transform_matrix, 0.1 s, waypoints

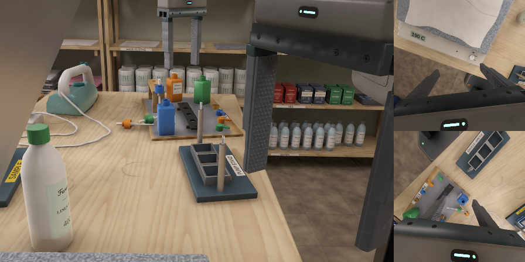R 575 -120 1080, -1 0 -100, 72 69 -1, 82. L 443 598 1110, 0 0 -100, 50 -86 0, 128. Base. Camera 545 895 1278, -1 -93 -36, -100 0 3
right matrix: -0.689 0.725 -0.007 0.575 0.725 0.689 -0.001 -0.120 0.004 -0.006 -1.000 1.080; gripper: 0.082
left matrix: 0.864 0.503 0.001 0.443 0.503 -0.864 0.000 0.598 0.001 0.000 -1.000 1.110; gripper: 0.128
base: 0.000 0.000 0.000

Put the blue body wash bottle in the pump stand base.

right matrix: -0.292 0.956 0.001 0.611 0.956 0.292 0.000 -0.132 0.000 0.001 -1.000 1.022; gripper: 0.070
left matrix: 0.864 0.503 -0.002 0.444 0.503 -0.864 -0.004 0.599 -0.004 0.002 -1.000 1.109
